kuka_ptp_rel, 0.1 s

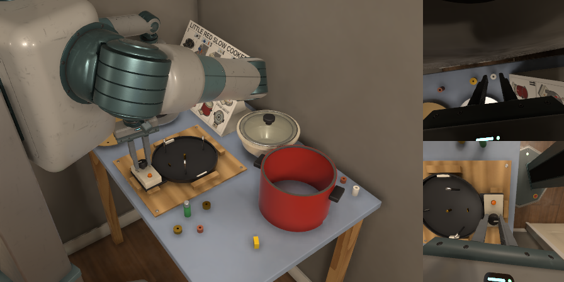R joints 64 1 -114 108 -123 78 54, 341 85 71, 1 -1 -100, -88 47 -1, 29. L joints 55 26 -54 42 48 -77 82, 747 415 62, 4 13 -99, 95 -33 0, 33. Torso joints 884. Base. Camera -306 -674 961, 62 46 -64, 58 -81 -2

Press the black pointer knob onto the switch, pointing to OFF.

R: GRIP(0.0)
